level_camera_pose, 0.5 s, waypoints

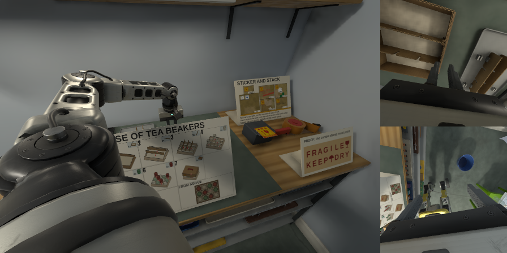R 365 124 -38, 0 100 0, 61 0 -79, 110. L -92 431 565, -1 100 6, -96 0 -29, 22. Base. Head 52 36. Camera 522, 0 59 80, 100 0 0
R591531240500600500561500421110 L477608391499600506404500471022 B500500500 E500500

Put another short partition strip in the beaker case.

L439611384500600500405500470022
